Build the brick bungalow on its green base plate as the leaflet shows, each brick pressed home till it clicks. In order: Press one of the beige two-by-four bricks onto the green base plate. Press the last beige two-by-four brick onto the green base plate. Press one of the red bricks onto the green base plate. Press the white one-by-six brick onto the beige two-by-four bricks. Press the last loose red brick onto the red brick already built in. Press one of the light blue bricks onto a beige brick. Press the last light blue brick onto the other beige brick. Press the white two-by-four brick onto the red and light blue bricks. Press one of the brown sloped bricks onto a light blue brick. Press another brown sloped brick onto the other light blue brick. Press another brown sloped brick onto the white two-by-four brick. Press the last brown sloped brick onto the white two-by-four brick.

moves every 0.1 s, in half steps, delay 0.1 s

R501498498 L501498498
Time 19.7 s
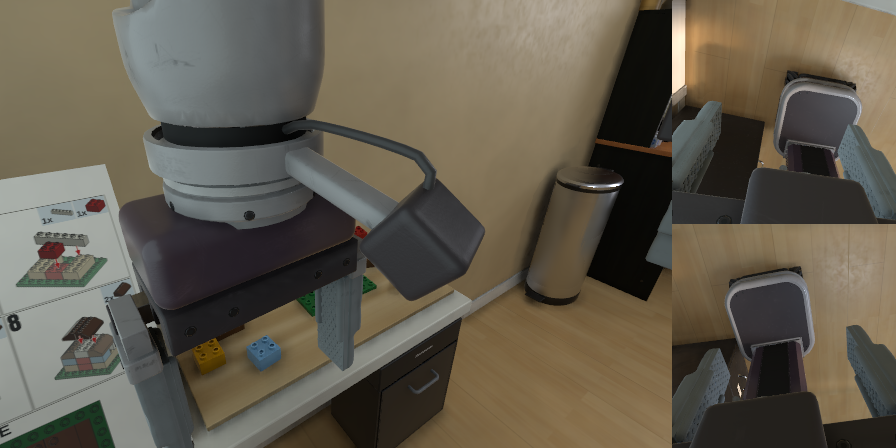C527 R578538320501600499578500562094e603419303 L488546288500600500578500563094e519433260

B503499499
B510495497
R502500501 B520490494
B530484491
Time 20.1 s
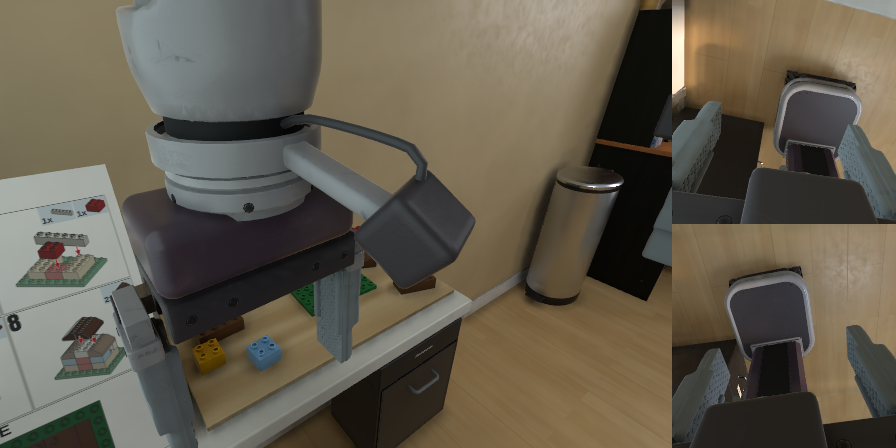C527 R578538324501600500579500561094e602419307 L488545292500600501578499562094e518433265

B539480488
B547475486
B554472484
B557471483
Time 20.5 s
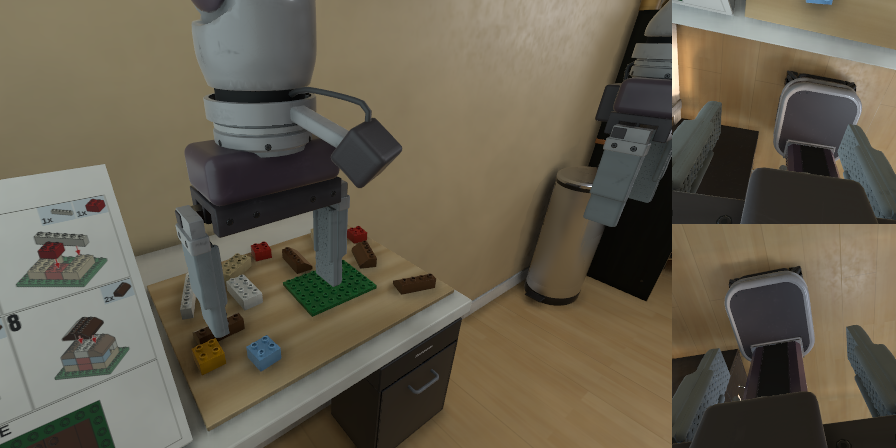C527 R578538347501600499581500558094e601419328 L486546319500600500581500559094e515433290

B560469482
B560469482
B560469482
B555471483
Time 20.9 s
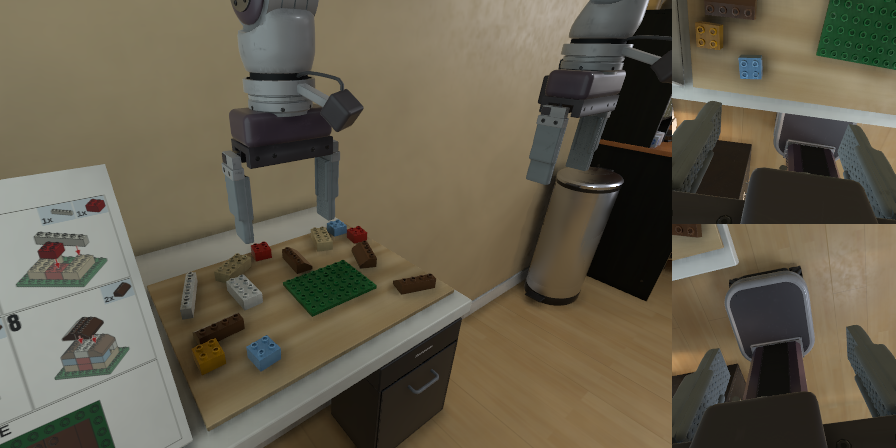C527 R578539377501600499584500554094e601419357 L485546354500600500584500555094e513433323

B550474484
B544477486
B536482489
B527486492
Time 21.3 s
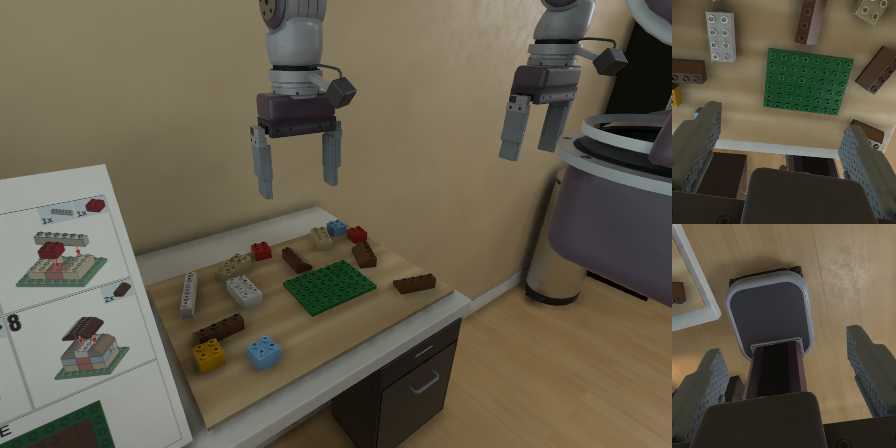C527 R580539399500600499586500550094e602418377 L486546380500600500586500551094e512432347

B517492495
hold
hold
L497500493500502500460 B500500500
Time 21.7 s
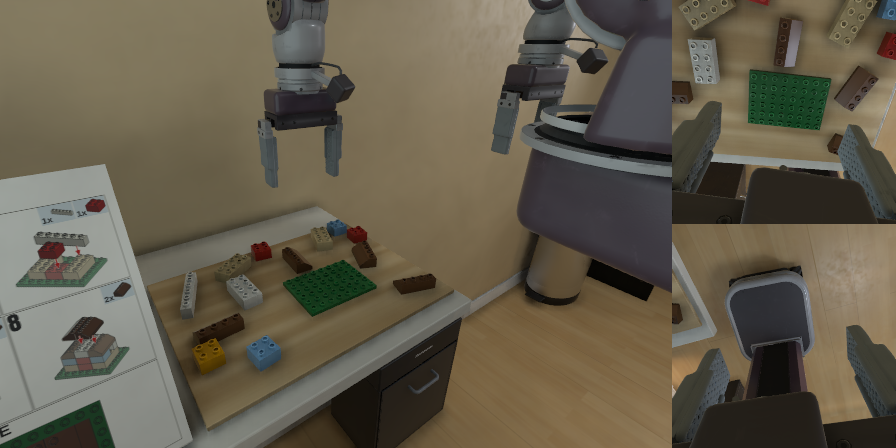C527 R580538404500600499587500550094e602418382 L486546385500600500586500550094e512432352

L480510497500514500460
L460524504500528500463
L437542504500540500500
L420556496500548500500
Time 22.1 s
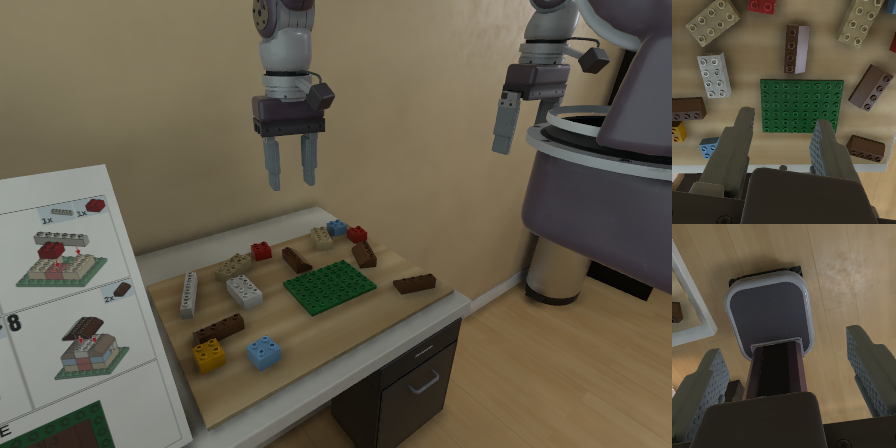C527 R580539404501600499587500550094e601419383 L478551385500600500594500534046e506438354

L411570493502554501500
L411578493502556501500
L423582495501560503500
L441580497501560503500
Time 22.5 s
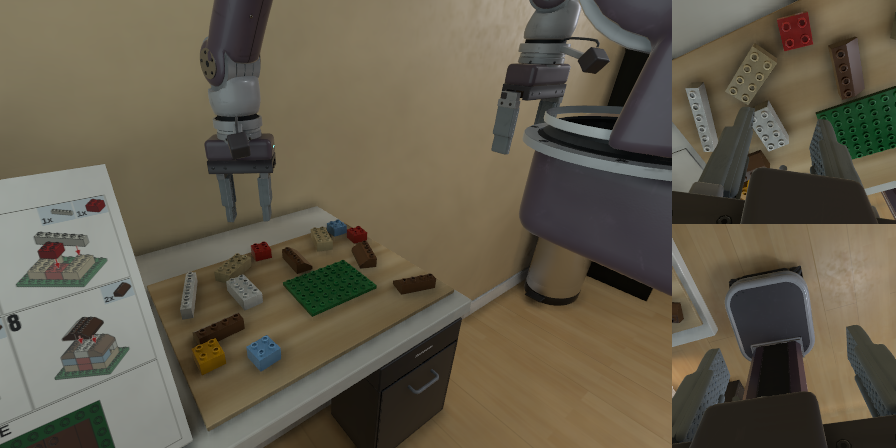C527 R580538403501600499587500550094e602419382 L459567384501600500600499493046e493456356

L462566498501552503500
L478550498501542503500
L491532499502526504500
L500520500
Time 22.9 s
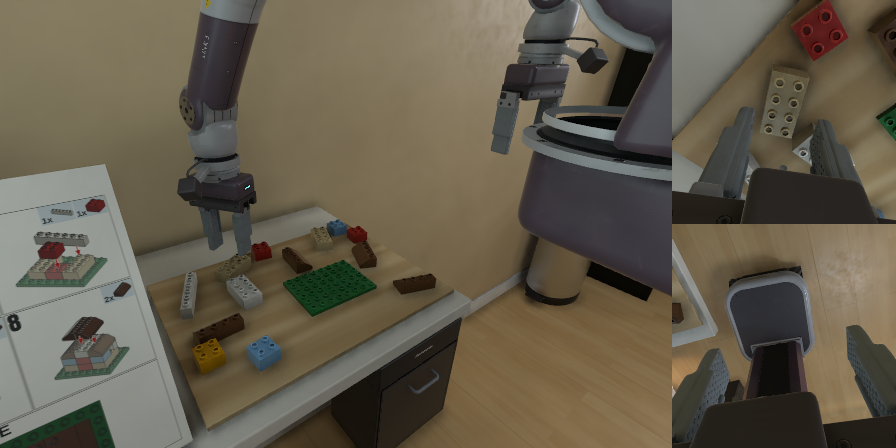C527 R580538404501600499587500550094e602418382 L453579384501600500593499463046e488468356

L503508499
hold
hold
hold
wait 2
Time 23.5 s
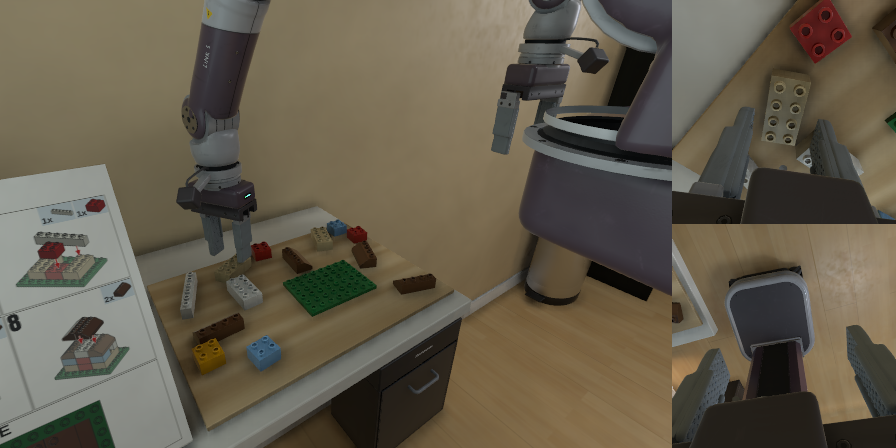C527 R580538404501600499587500550094e602419382 L453580384500600501593500463046e488469357

L503496499
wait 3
L503514499
L504532500
L503538502
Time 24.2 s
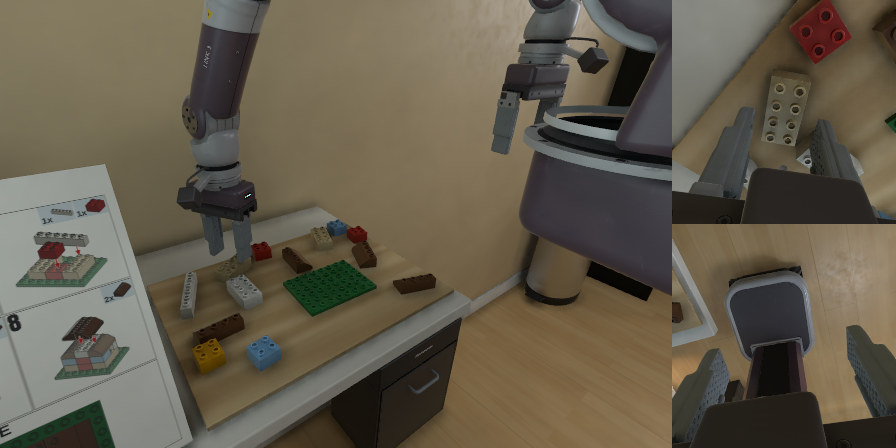C527 R580538404501600499587500550094e602419382 L454582384500600500593500463046e488472357

L502530501501500498500
L501516498
hold
L503498499
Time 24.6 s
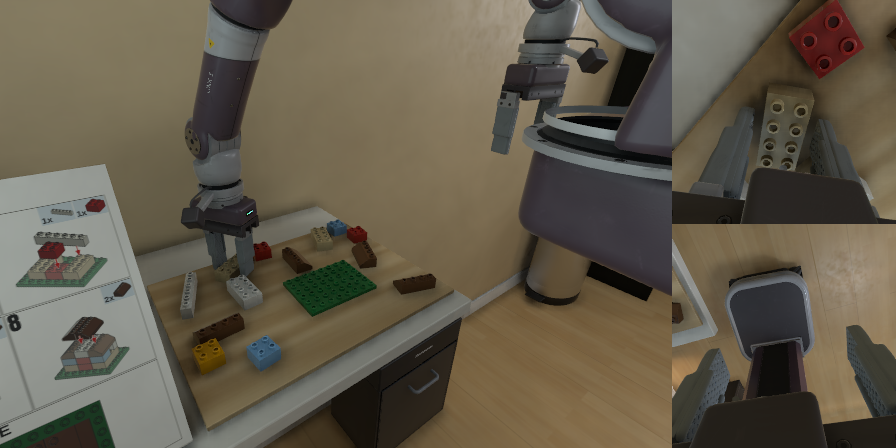C527 R580538404501600499587500550094e602419382 L453588384501600501593499463046e487476357

L503498499499500502467
hold
hold
hold
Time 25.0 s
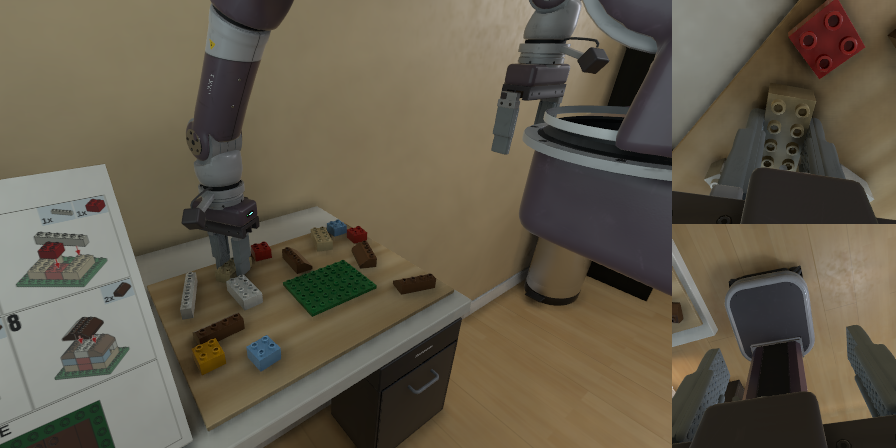C527 R580538404501600499587500550094e602419382 L454588384500600500593500463031e487476357

hold
hold
L503470499
L504442498500498500500
L516432493500486500500
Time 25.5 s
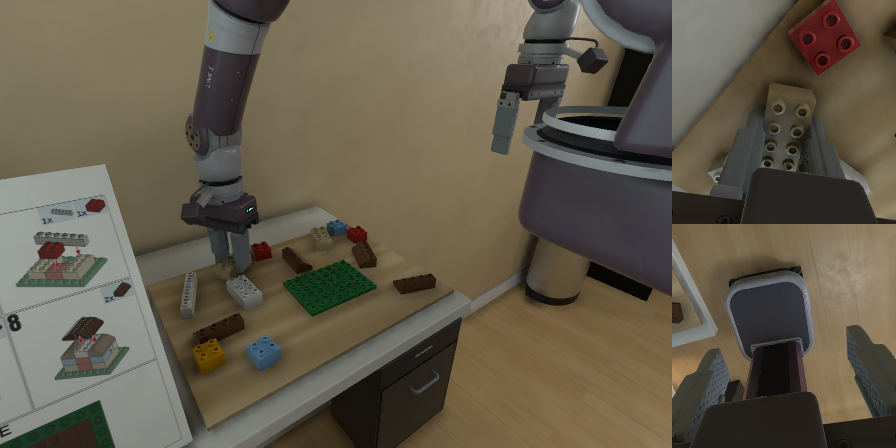C527 R580538404501600499587500550094e601419382 L454583384500600500593500463031e488471357

L533436488500470500500
L561448476500454500500
L584460467499442497500
L597480461499436497500
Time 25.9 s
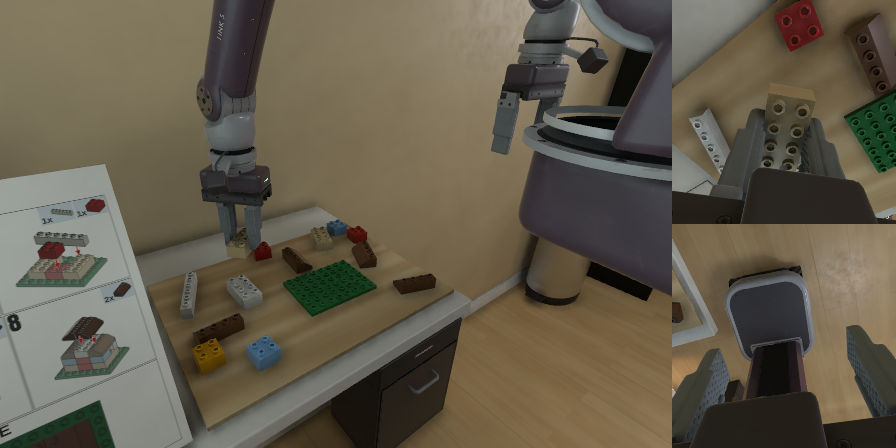C527 R580538404501600499587500550094e601419382 L465572380499600501600501493031e494456355

L599498460499434497500
L594518461499434497500
L585532465499438497500
L566540472498448499500
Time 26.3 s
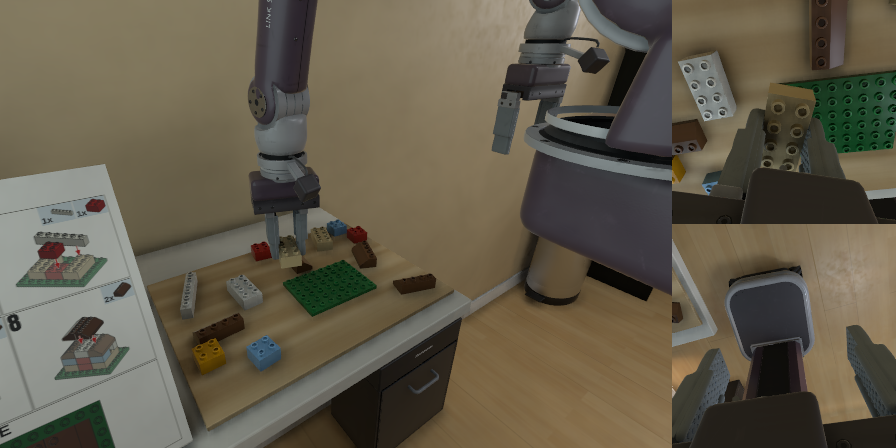C527 R580538404501600499587500550094e601419383 L484575372500600501592500540031e500452357

L546538481498460499500
L528530489501476498500
L513522494
L505512496
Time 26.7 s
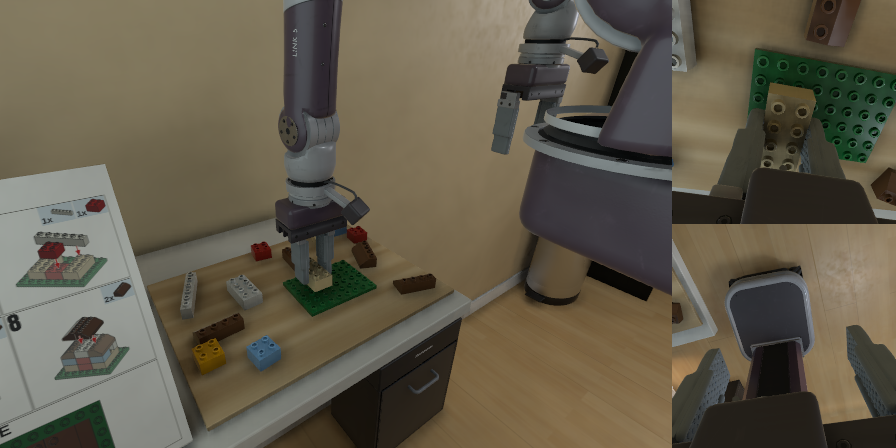C527 R580538404501600499587500550094e601419383 L490582370501600501582499557031e501457359

hold
hold
hold
L500504500
L499510502
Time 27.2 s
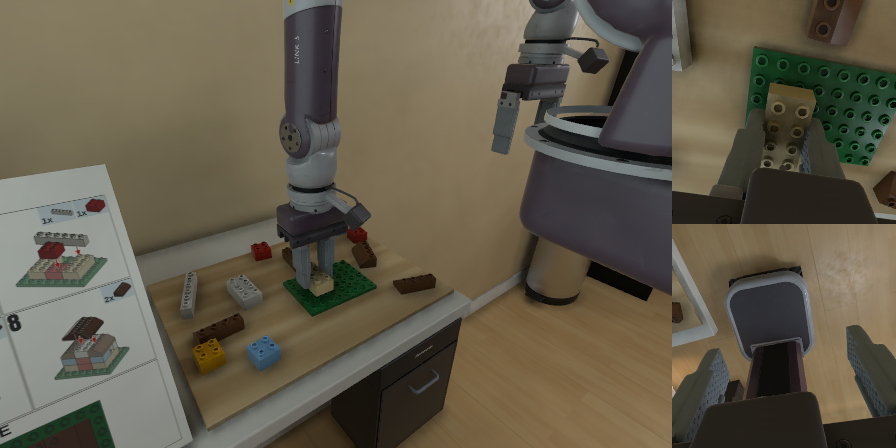C527 R580538404501600499587500550094e601419382 L490583370501600501582499557031e501458359

L500512500499500502500
L501514498
L503520499
L503524499
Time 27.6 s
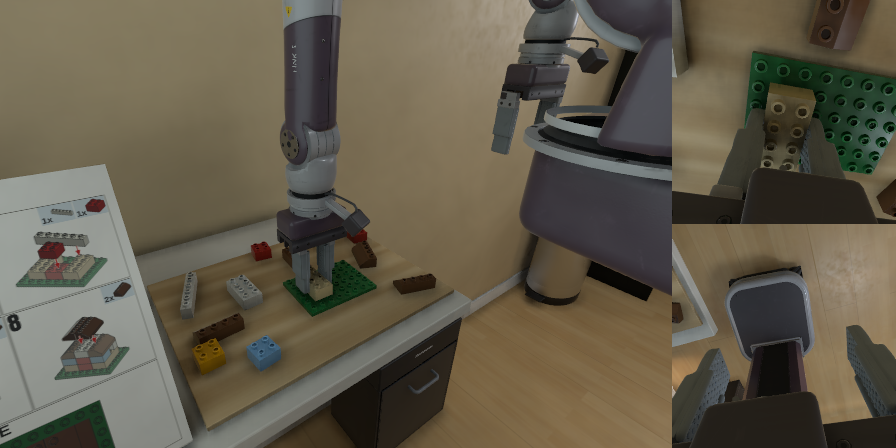C527 R580538404501600499587500550094e601418383 L490586370500600500582500557031e500460360

L503526499
hold
L503524499
hold
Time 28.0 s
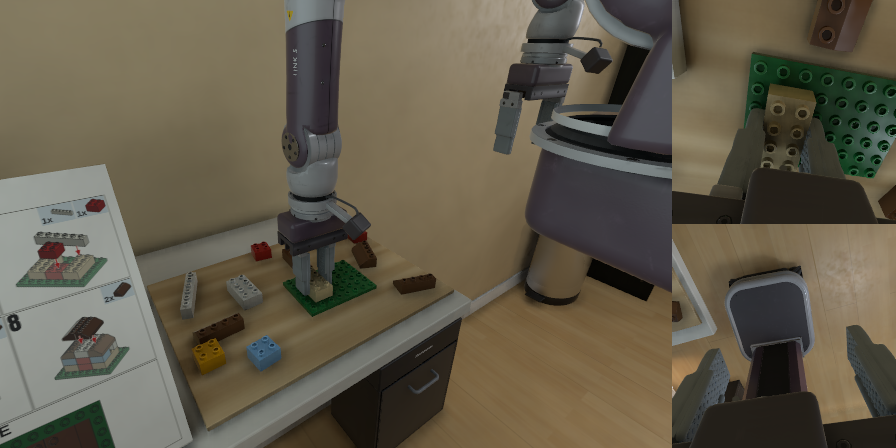C527 R580538403500600499587500550094e601419383 L490586370499600501582500557031e500461361

L503522499
L503510499
L503498499
L503490499
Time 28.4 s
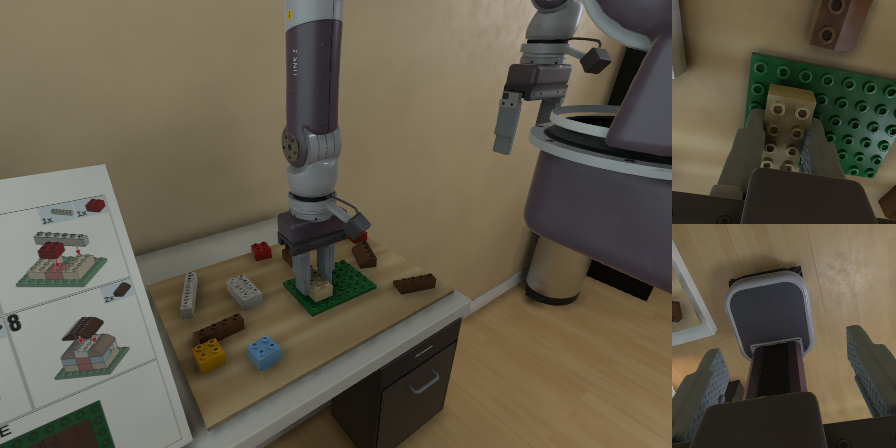C527 R580539403501600499587500550094e601419383 L490586370499600500582500557031e500461360

L503482499
L502484497
hold
L501498498
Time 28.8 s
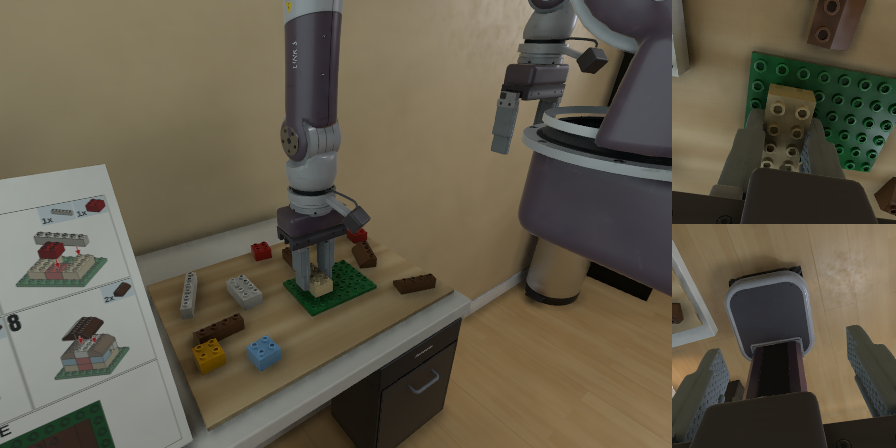C527 R580538404501600499587500550094e602419382 L490584370500600500582500557031e500458360

hold
hold
hold
L502502501
